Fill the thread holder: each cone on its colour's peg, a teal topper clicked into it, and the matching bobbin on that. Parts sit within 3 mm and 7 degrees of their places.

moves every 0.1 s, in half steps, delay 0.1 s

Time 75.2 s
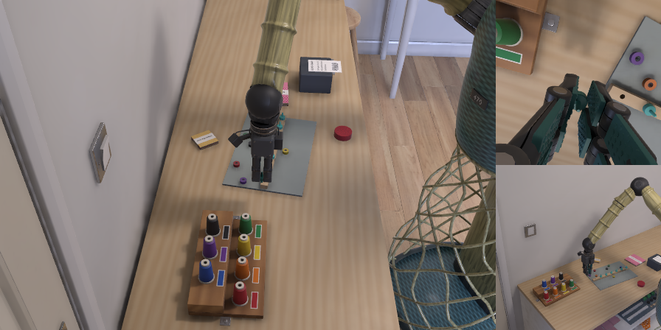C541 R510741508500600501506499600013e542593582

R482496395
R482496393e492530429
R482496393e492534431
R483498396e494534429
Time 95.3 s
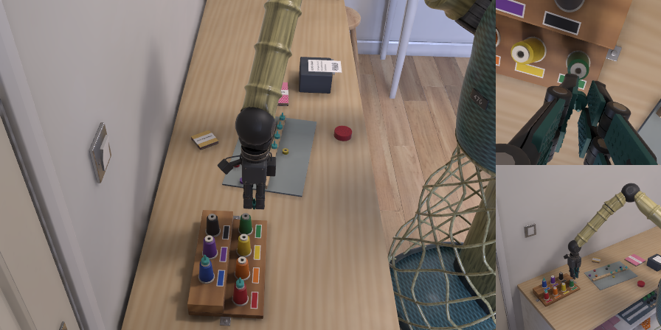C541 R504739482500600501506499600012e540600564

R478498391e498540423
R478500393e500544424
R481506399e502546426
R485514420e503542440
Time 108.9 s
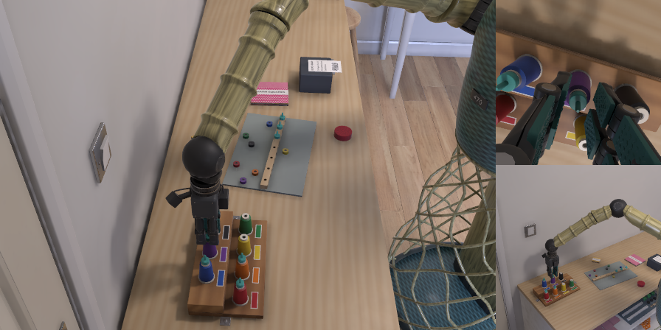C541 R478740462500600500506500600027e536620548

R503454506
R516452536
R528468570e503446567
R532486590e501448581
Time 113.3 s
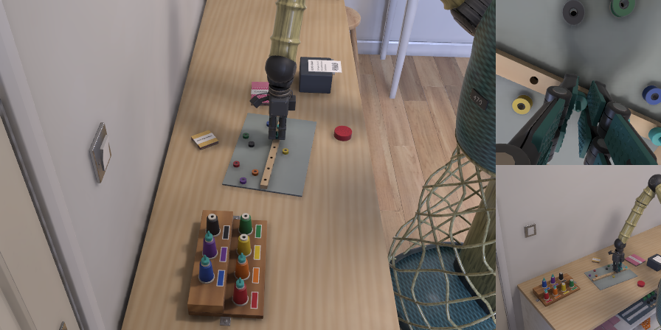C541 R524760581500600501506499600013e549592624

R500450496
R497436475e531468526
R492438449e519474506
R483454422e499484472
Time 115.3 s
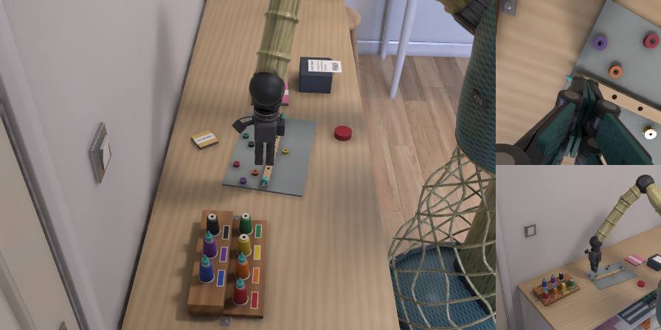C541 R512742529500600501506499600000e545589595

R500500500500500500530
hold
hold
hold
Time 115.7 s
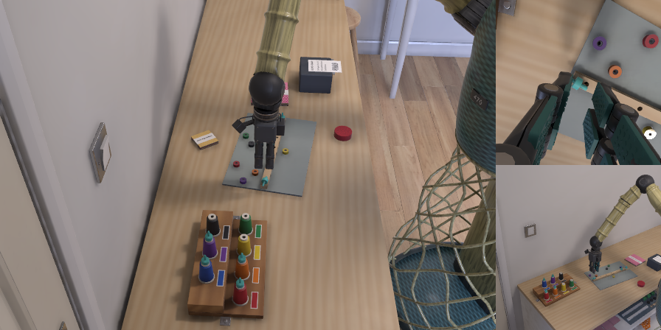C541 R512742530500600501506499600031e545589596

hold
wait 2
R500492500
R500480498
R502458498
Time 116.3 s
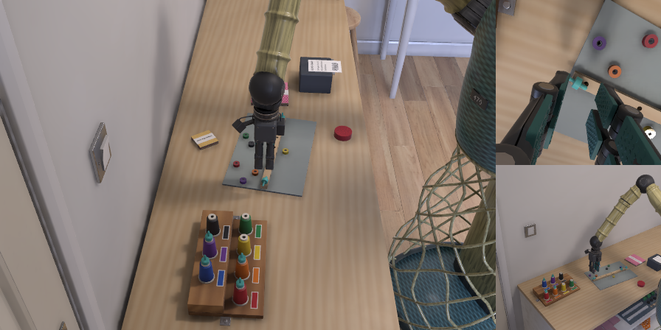C541 R512742530500600501506499600030e545589596

R502442498500498498503e521476530
R500448496501488492500e507500547
R500468496500478484500e488528551
R498488496500472478500
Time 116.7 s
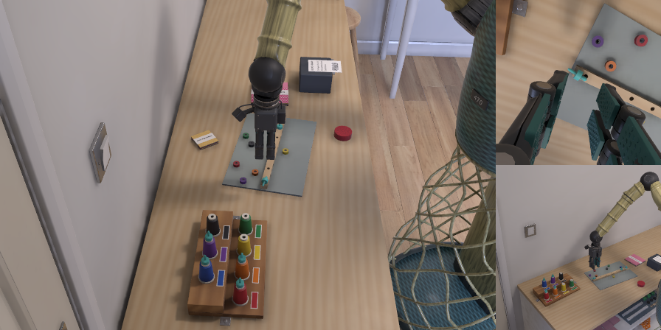C541 R513731529502600501502498600033e548585602

R499496494503470476500
R501500490502470478500
R501500490504470478500
R501500494506472479500
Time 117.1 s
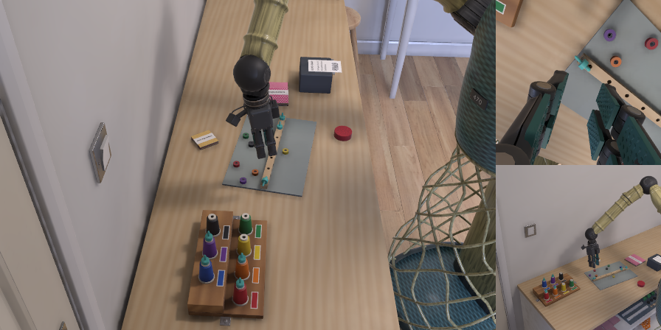C541 R512730528518598505480499598033e543594608

R499500494506472481500e477538485
R499500492506472481500
R501500494508470481500
R501500494510470481500
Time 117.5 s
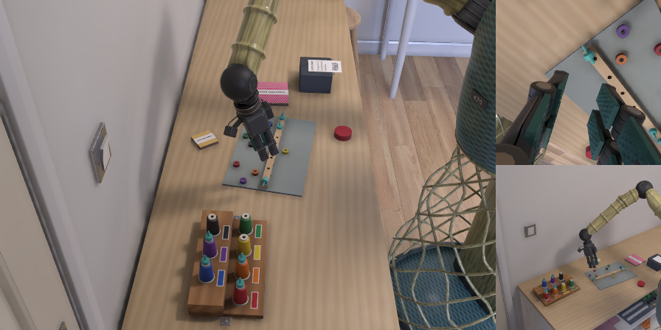C541 R512730526532594516457500590033e538603602

R501498492512472481500
R501498492512472483500
R499498494512472483500
R498500496514472483500e488524448
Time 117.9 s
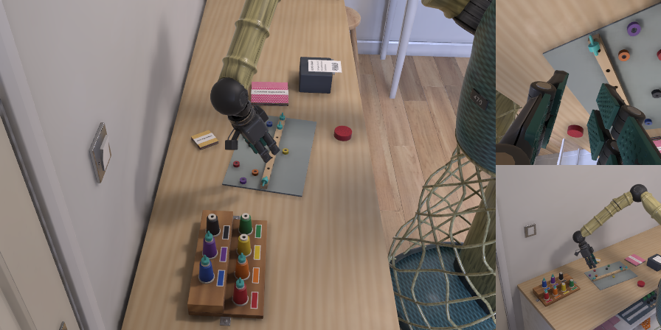C541 R512729525538588529441500580033e535606595

R499500494516470486500
R499500494516470486500
R501498494518472486500
R499498494517472488500e496518443
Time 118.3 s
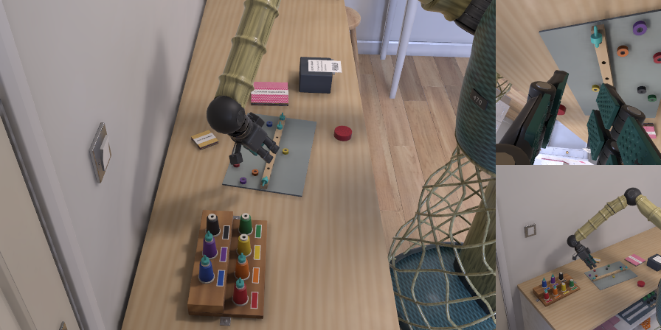C541 R512729524540578548423500564033e533611580

R499500494517470488500
R499500494519470490500
R497500494519472492500
R499508494521472492500
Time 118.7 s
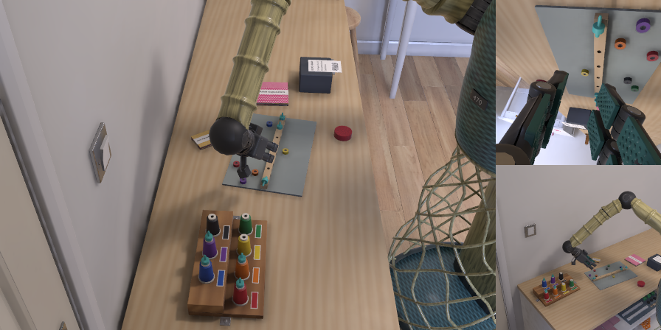C541 R511729523534567566411500545033e534614567

R498522496519472492500e500528444
R498546498513482495500e494540459
R498568498e489552473
R500588500e486564478
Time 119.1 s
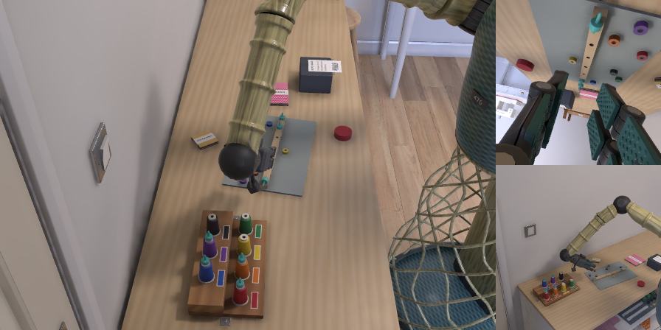C541 R511734522526558578405500531033e533619559

R502592500e486568480
R503566506
R505530513
R503506510
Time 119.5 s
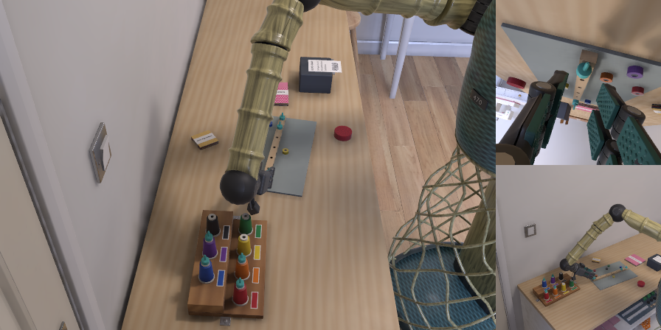C541 R511752522526557578405500531033e531632555

hold
hold
hold
R502502502
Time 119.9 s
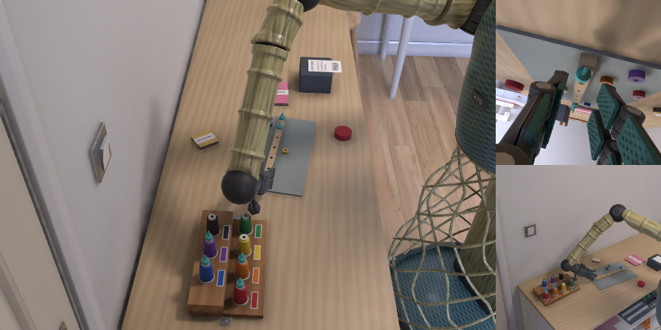C541 R511753524525557578405500531033e530632556

R504506504
R505512511
R506516517
R506516519
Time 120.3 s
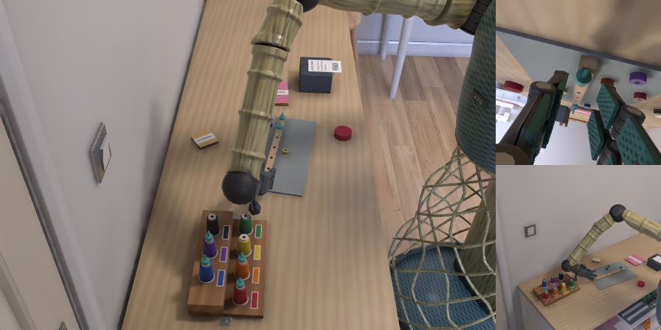C541 R512754525525557578405500531033e530633556

R506512517
R505508513
R503506506
R502502502
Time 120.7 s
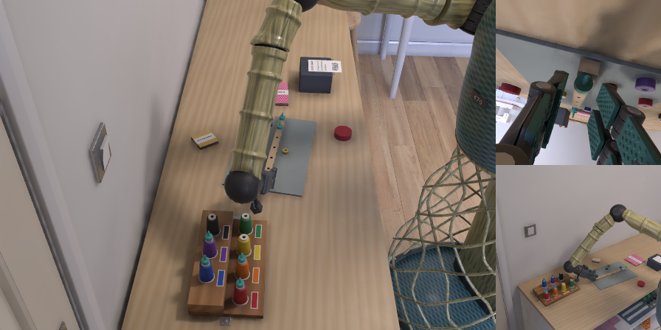C541 R513757529525558578405500531033e530633558

hold
R500500500500500500478
R502500500
hold
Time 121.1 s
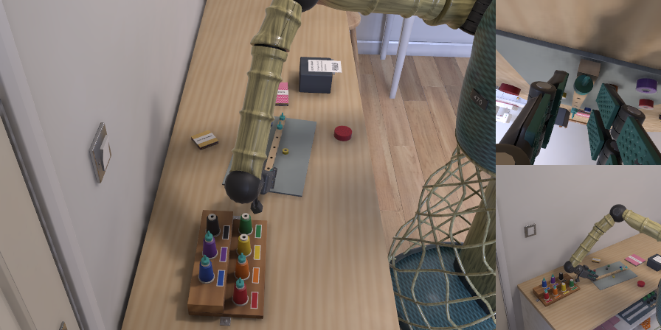C541 R513757529525558578405500531019e530633558

hold
hold
hold
R500480500
R500458500e502474514
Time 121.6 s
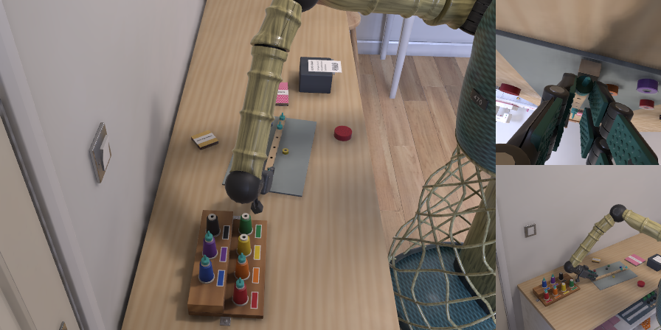C541 R513757529525557578405500531016e530633558

R500432500e506456521
R502416500e512440521
R500410500e514438520
R500410498e516440520
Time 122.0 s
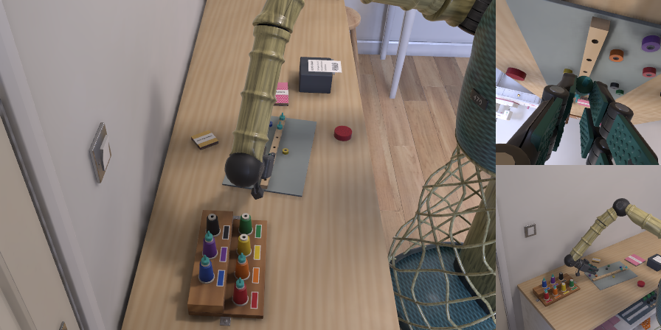C541 R513739529525558578405500531016e532620563

R500418496
R499430492498500500500
R496452481488500503500
R493472471473500507500e507468541
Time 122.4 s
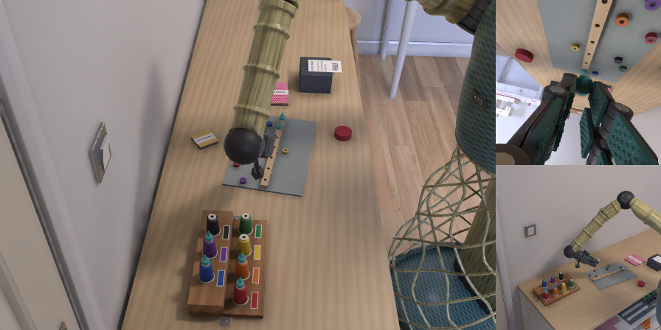C541 R513724527524561575405500531016e535609567

R492490465467498510500e503478549
R490498461464498512500
R491502459465498510500
R491502457465498510500
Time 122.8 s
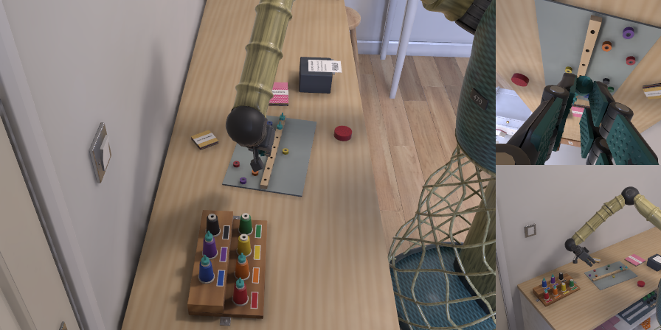C541 R511723519518580558404500529016e536605576

R491500457465498510500
R491500459464500512500e499498548
R491500459464500512500
R491502459465498510500
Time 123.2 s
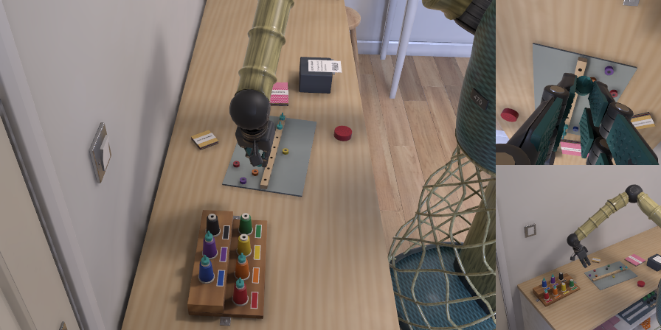C541 R508723509510593536404500529016e536604585

R491502457465498510500
R491502457465498510500
R491500457463498510500e496514550
R491500459463498510500e494522552
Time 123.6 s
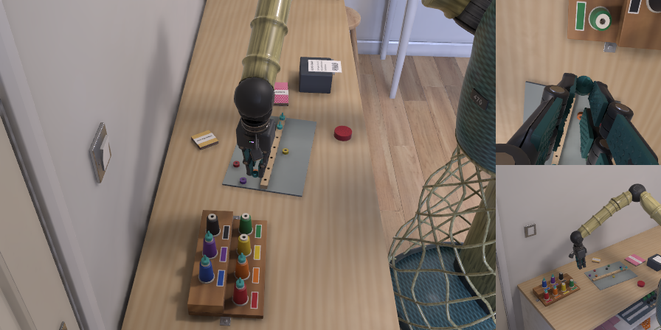C541 R506724500503599511404500527016e536605594

R491502459463498510500
R489500458465498510500
R491500457465498508500
R491500457465498508500
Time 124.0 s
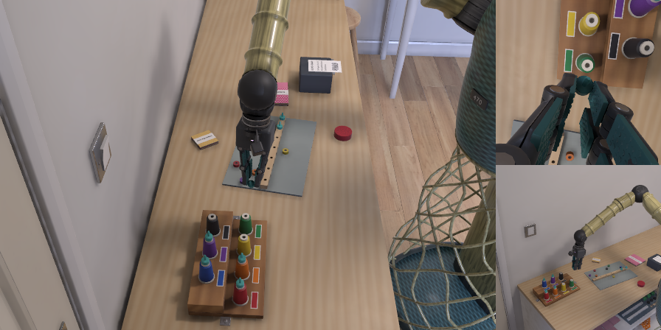C541 R504723491496599485403500526016e535609602

R489500458463498510500
R491500459463498510500e494532538
R493500459463498510500
R491502459465498510500
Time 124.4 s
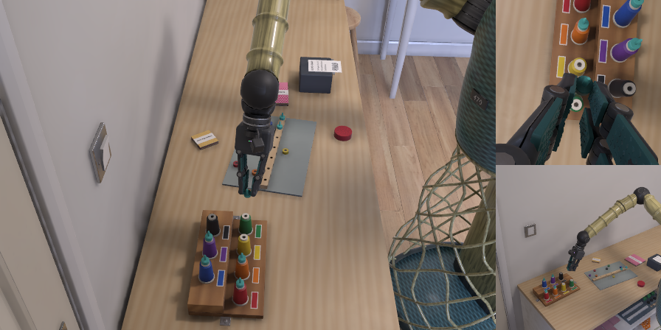C541 R502723483490592462403500525016e534613608

R490510463465498508500
R494518467467498508500
R496536477477498506500e489538505
R497554488e487536490
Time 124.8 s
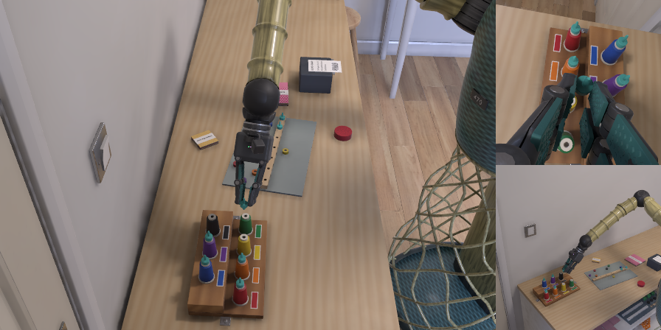C541 R500727475486579440403500523016e532622612

R497570494e486534480
R498572496e487534476
R502558500
R502532502
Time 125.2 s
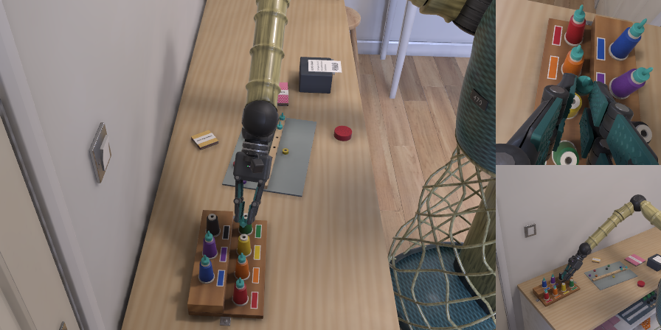C541 R500741474486579440403500523016e529629607

R502512500
hold
R500500500
hold
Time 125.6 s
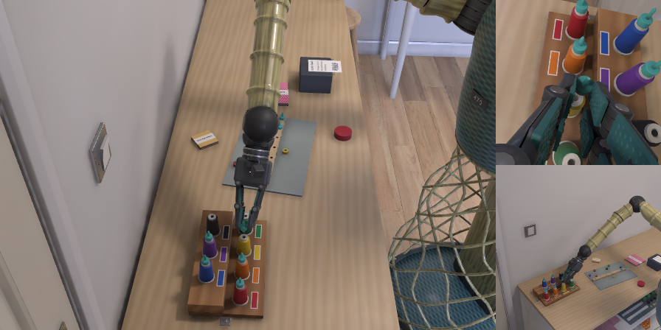C541 R500743474486579440403500523016e529630607

R500500500
hold
R500502500
R502508504
R503514506
R502518502
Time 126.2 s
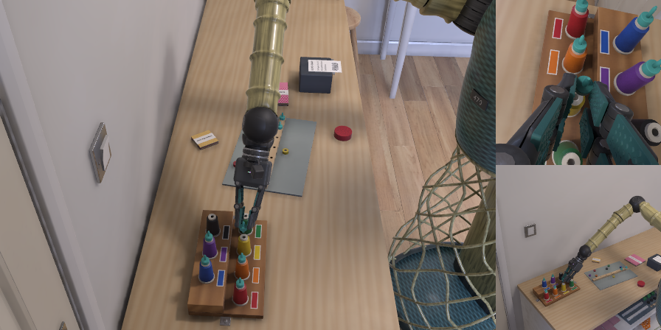C541 R500744475486579440403500523016e529630607

R500518500
R500516500
R500512500
R500512500
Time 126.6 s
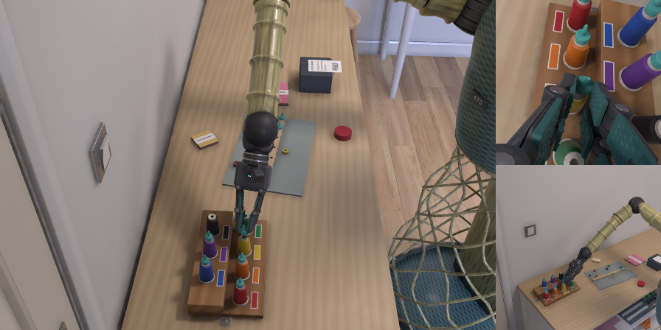C541 R500747475486579440403500523016e529632606

R502512498
R502510498
R500506498
R500502500
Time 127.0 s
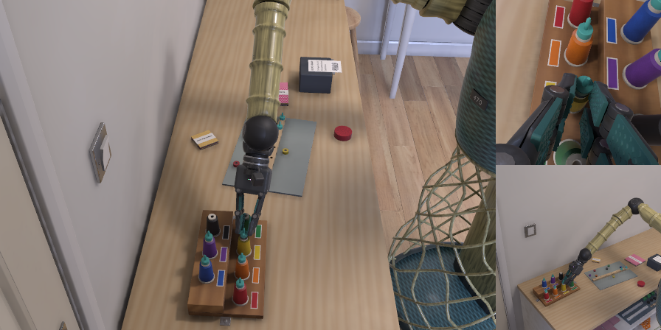C541 R500750475486579440403500523016e528633606

hold
hold
hold
R500500498500500500513
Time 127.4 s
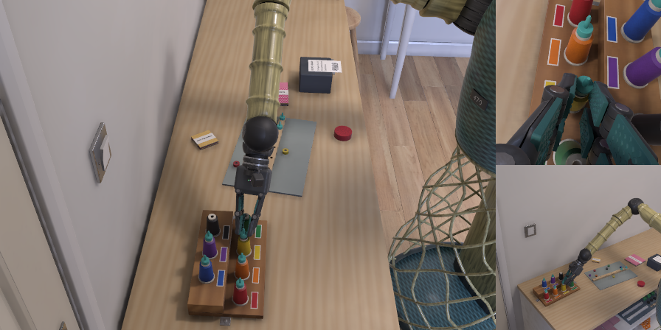C541 R500750475486579440403500523016e528634605

hold
hold
hold
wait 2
R503484508e502498514
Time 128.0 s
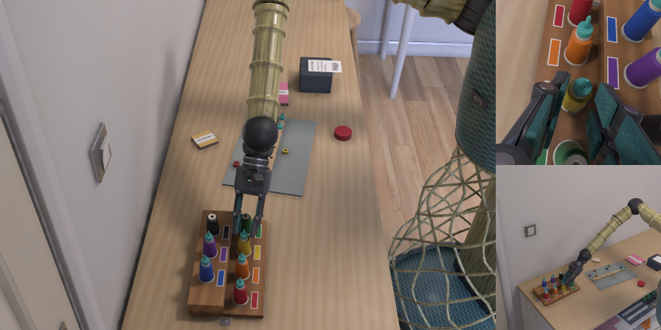C541 R500750475486579440403500523029e528634605

R504470515e507486527
R506464519e509478525
R506464517
R503450508
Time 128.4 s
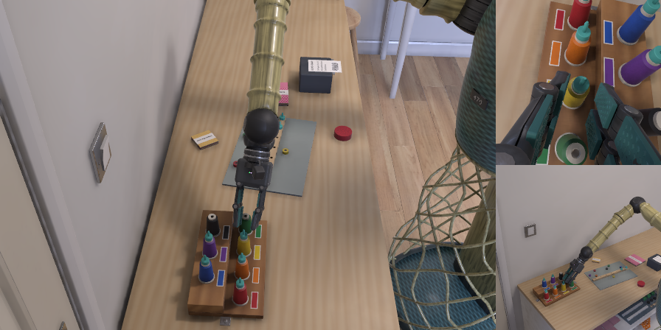C541 R501744478485578440403500523029e530630611

R502434502
R502424500e515464526
R502424500
R500426500
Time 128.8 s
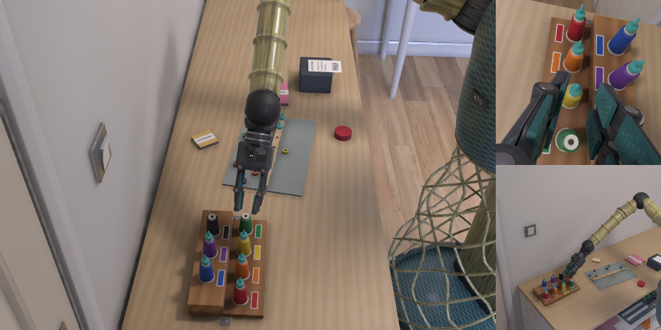C541 R501730479485579440403500523029e533622615

R500432498
R500456498
hold
hold
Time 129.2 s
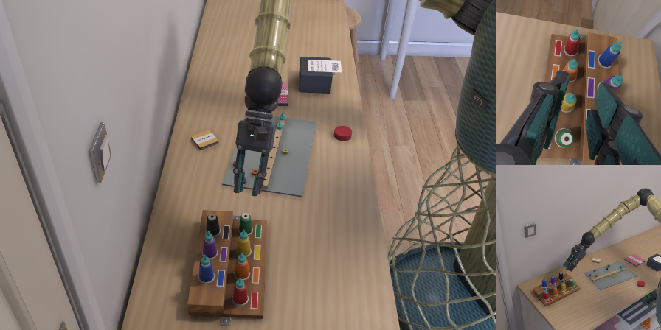C541 R501718479485579440403500523029e535617617

hold
hold
R502500498500502498500
R500504498503506494500
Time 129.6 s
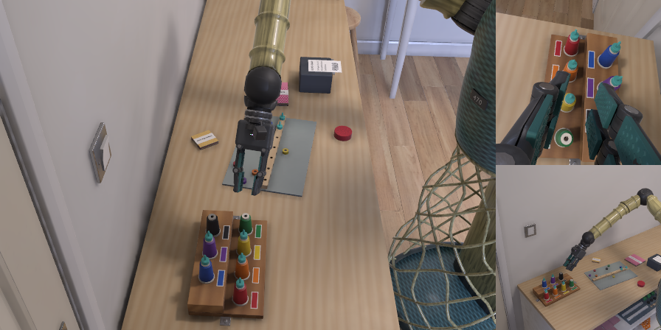C541 R501718479486579440403500523029e535617617

R496508498505510491500
R494512495508516487500
R495514493512522483500
R493516491514528479500e498474447
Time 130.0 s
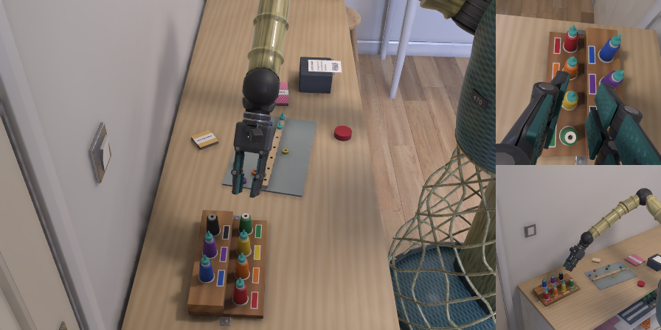C541 R500721478487582445406507533029e534616612

R491516493517534478500e501468438
R493516493519538476500e504466432
R493512493519542476500e506464426
R495510491521546476500e509462420
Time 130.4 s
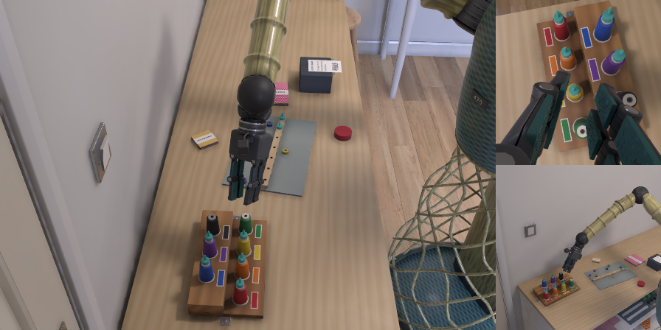C541 R499724477489589457417516553029e534611602

R497506490521548478500e511462417
R497500490522548480500e515462415
R497496490522550482500e519464416
R499492488520550484500e523466418
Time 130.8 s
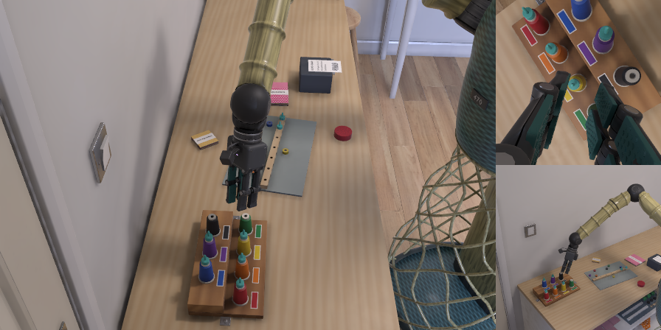C541 R498725475493597477448516584029e538601580

R501488488518548486500e525468422
R503484488517544488500e524472428
R504482486515540492500e523476434
R504484486513536493500e523480442
